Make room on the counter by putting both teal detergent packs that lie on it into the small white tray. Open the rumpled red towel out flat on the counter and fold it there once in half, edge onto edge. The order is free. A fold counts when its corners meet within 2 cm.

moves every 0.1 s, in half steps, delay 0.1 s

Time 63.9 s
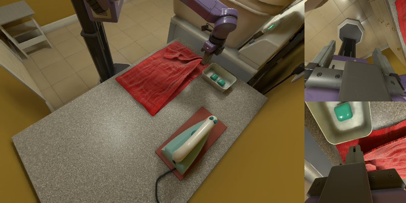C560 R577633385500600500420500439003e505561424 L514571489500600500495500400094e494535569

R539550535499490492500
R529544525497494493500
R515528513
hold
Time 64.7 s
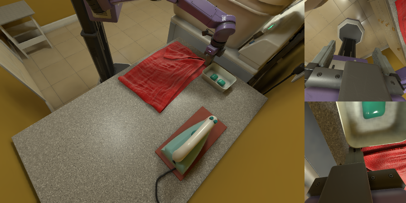C560 R586643392505600498426502433003e508570426 L514571490500600500495500400094e494535569

R500500500500500500525
hold
hold
hold
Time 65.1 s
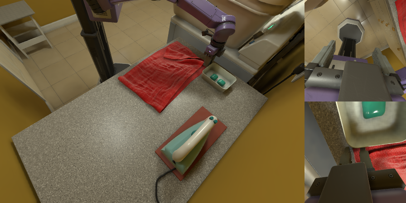C560 R586643392505600499426503433028e508569426 L514571490500600500495500400094e494535569

R500496500
R500476500
R497450500
R480426503500498500500e484446518
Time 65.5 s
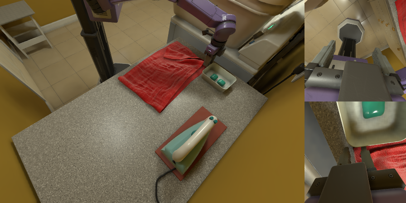C560 R586641392505600499426503433028e508569426 L514571490500600500495500400094e494535569

R457416508500494500500
R426426513500492503500
R404440517500490503500
R388456518501488506500
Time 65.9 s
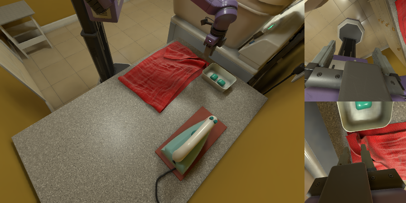C560 R578628393505600499428503431028e504557431 L514571490500600500495500400094e494535569

R386460519501486506500
R384462517501486506500e431420551
R386462519499486504500e429430550
R386462519501486506500e428438549
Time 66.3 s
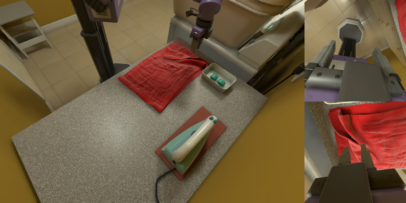C560 R559621396503600499433502425028e493540439 L514571489500600500495500400094e494535569

R393462519501488506500
R407468517501490506500
R425476512502492504500
R453486508500494503500
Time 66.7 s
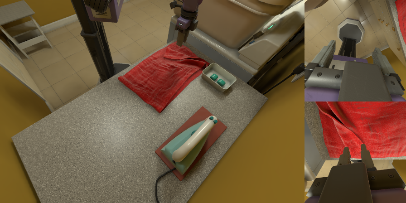C560 R541615399501600500439500421028e480530447 L514571490500600500495500400094e494535569

hold
hold
hold
hold
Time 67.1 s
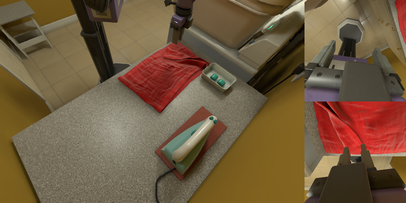C560 R537613400501600500440500420028e476527449 L514571490500600500495500400094e494535569

R485526504502488501500
R470554508503474500500
R455588512504458498500
R449604513505452496500
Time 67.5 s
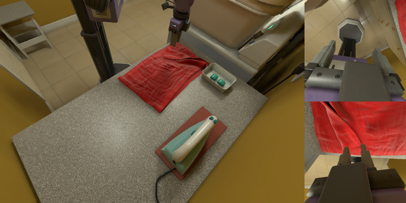C560 R534619401500600501447501415028e476527448 L514571490500600500495500400094e494535569

R453608511504456498500e512504469
R464600509504468498500e522512469
R479584505501482498500
R492564504500492500500
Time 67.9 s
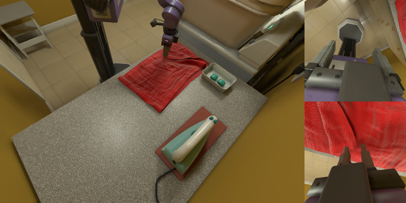C560 R527637403501600504469504405028e477527443 L514571489500600500495500400094e494535569

R497538500
hold
hold
hold
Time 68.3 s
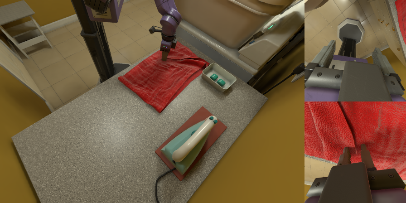C560 R526643403501600504471504404028e481530441 L514571490500600500495500400094e494535569

R500502500500500500492
hold
R500502500500500500492
hold
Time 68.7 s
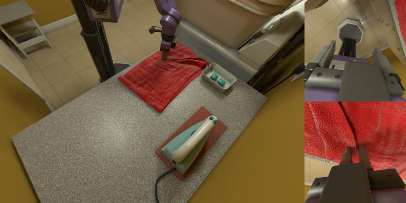C560 R526643403501600504472504404016e481530441 L514571490500600500495500400094e494535569

R500500500500500500493
hold
R500502500500500500497
hold
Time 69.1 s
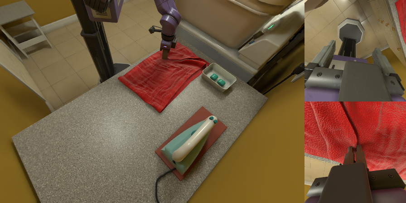C560 R526643403501600504472504404005e481530441 L514571490500600500495500400094e494535569

R500502500500500500497
hold
hold
hold
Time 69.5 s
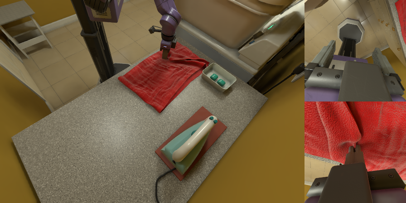C560 R526643403502600504472504404003e481529441 L514571490500600500495500400094e494535569

R502494501
R504480505
R506470509
R505466511
R503472510
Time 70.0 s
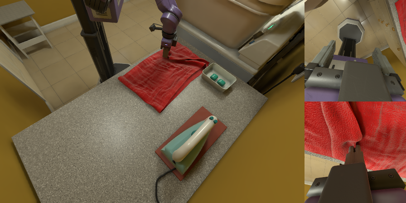C560 R527640404501600504472504404003e479529442 L514572489500600500495500400094e494535569

hold
hold
hold
hold
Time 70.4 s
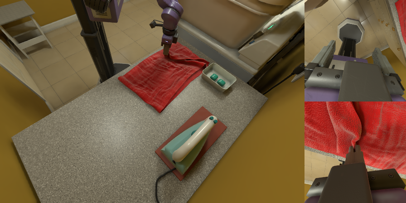C560 R527637405501600504472504404003e477528443 L514571490500600500495500400094e494535569

R500498500
R501494506500502500500
R511480523499514502500
R523466544496526502500
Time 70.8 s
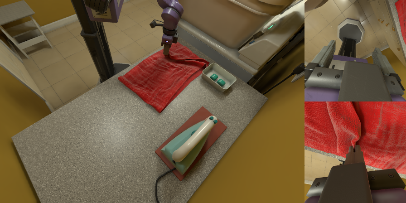C560 R527637405501600504471504404003e477528444 L514571490500600500495500400094e494535569

R533456563495536504500e484498557
R540458575495540504500e482496546
R545474582496540502500e488498523
R549496582500538500500e503502510
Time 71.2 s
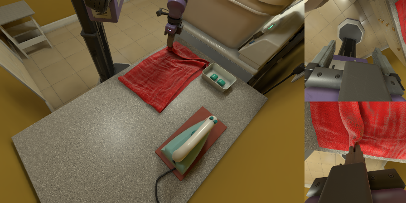C560 R533630416500600500452500412003e475527452 L514571490500600500495500400094e494535569

R553518580501536498500e516510499
R554532579501536498500e526514494
R552546572500534500500e537522490
R544554562500530500500e542526486
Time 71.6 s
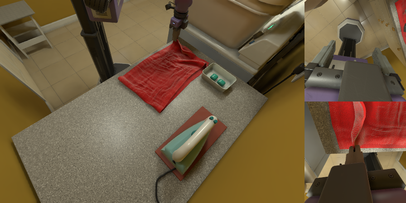C560 R542633429500600500434500425002e477529453 L514572489500600500495500400094e494535569

R534556545501522498500e541526480
R525550530e534520480
R514532515e522512484
hold
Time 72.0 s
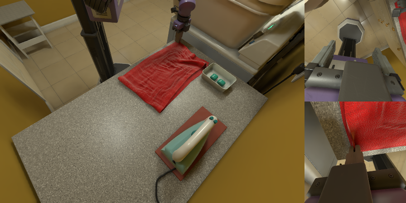C560 R548642437500600500426500433002e484533451 L514571490500600500495500400094e494535569

R500504503
hold
hold
R500502500502500501526
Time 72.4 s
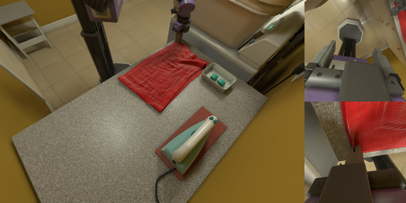C560 R548643438501600500425500434002e485534450 L514571490500600500495500400094e494535569

hold
hold
hold
R498496499
R498472499
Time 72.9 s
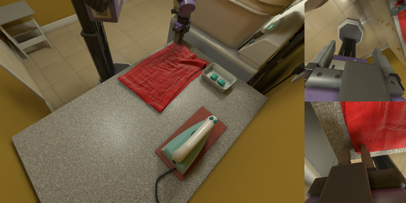C560 R548643438500600500425500434028e485534449 L514571490500600500495500400094e494535569

R498442496
R492410484498496499500
R480394466498492499500
R465392445500488500500
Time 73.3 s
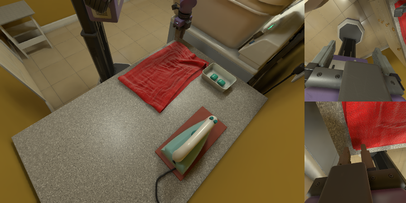C560 R548636437500600500426500433028e481531449 L515572490500600500495500400094e494535569

R455396428500486503500
R451402418500486503500
R450404415499484502500
R449408417499484502500e435476473
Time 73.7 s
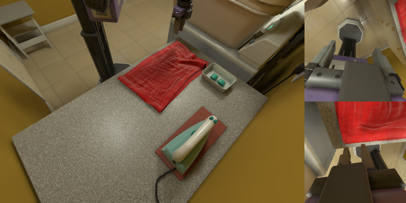C560 R541617426501600500431500428028e469523444 L514571490500600500495500400094e494535569

R450410419499484502500e456486520
R457418430499486502500e478496551
R466430441500490500500e494502557
R481456464500494500500e502504536
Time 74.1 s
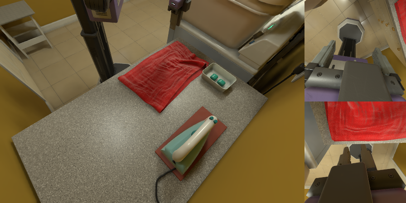C560 R533602412500600500438500422028e460520444 L514571489500600500495500400094e494535569

R491480481
R497496493499498502500
hold
hold
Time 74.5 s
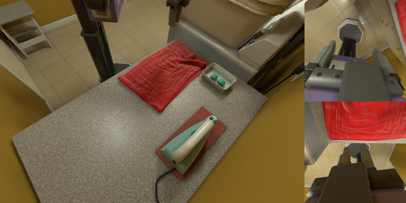C560 R530596408501600500440501420028e460520448 L514571490500600500495500400094e494535569

R493508475500502500511
R488516445
R482526408500504500500
R479532389e531508451
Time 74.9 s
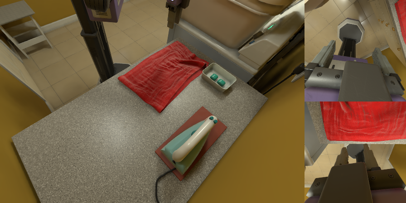C560 R529597404500600500440500420039e460520447 L514571490500600500495500400094e494535569

R476536379500504500500e542514456
R476536376500504500500e552520461
R476534376498504499500e551522450
R477534375497504500500
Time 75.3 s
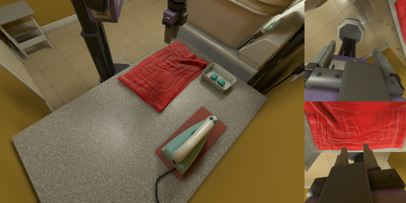C560 R526603384500600501438501421039e467522438 L514571489500600500495500400094e494535569

R475534374498504499500
R475536374498504499500
R475536374498504499500
R474536375497504500500
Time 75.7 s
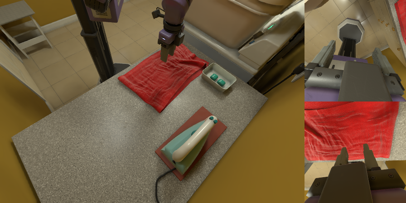C560 R522609363500600501436501423039e472526425 L514571490500600500495500400094e494535569

R476534376497504500500
R477534375498504499500
R477534375498504499500
R476534379498504499500
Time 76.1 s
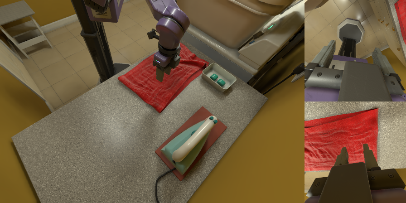C560 R517615342500600500435500424039e475533409 L514571490500600500495500400094e494535569

R479530396498504499500
R484524417498504499500
R492514450
R498504476
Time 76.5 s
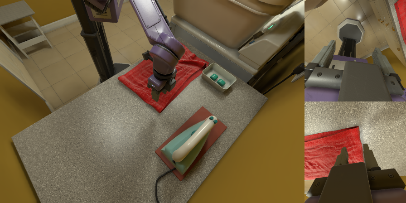C560 R513620323500600501433501426039e475544394 L514571489500600500495500400094e494535569

hold
hold
hold
hold
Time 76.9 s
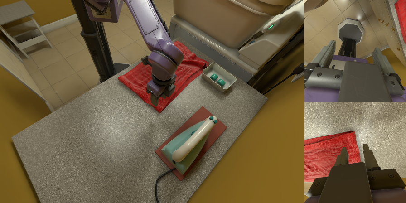C560 R513621320500600500433500426039e475546392 L514571490500600500495500400094e494535569

hold
R500524503504500498500
R499548504506502495500
R498576506511502491500e500526480
R496588505511502488500
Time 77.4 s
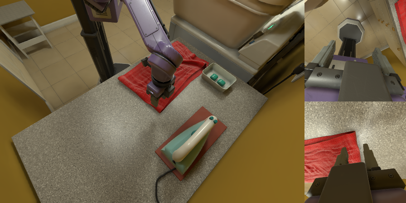C560 R513624320501600502432502426039e475547391 L514571490500600500495500400094e494535569

R498586506511502488500
R497578508511502488500
R498560506509502491500
R496546505507502493500
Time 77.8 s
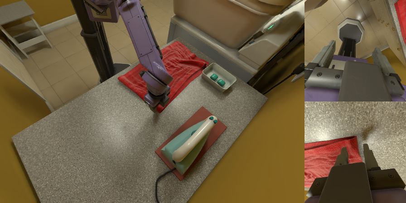C560 R513639321508599508432512428039e474553387 L514571489500600500495500400094e494535569

R500528503
hold
hold
hold
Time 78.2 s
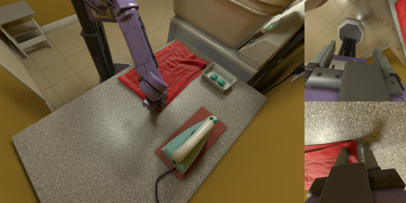C560 R512645322511599512432516429039e473556384 L514571490500600500495500400094e494535569

hold
R500502500500500500492
hold
R500502500500500500492
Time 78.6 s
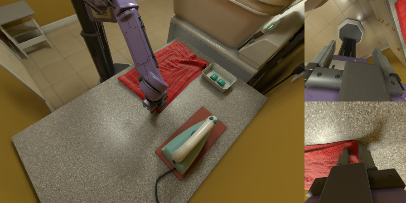C560 R512645322511599512432516429031e473556384 L514571490500600500495500400094e494535569

hold
R498502499500500500492
hold
R500502500500500500493
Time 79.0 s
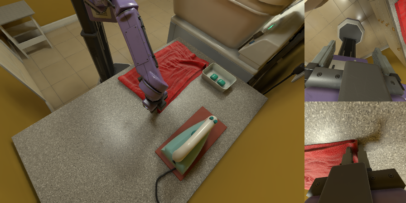C560 R512645322512599512432516429016e473556384 L514571490500600500495500400094e494535569

hold
R500504500500500500496
hold
R500506500502500501497
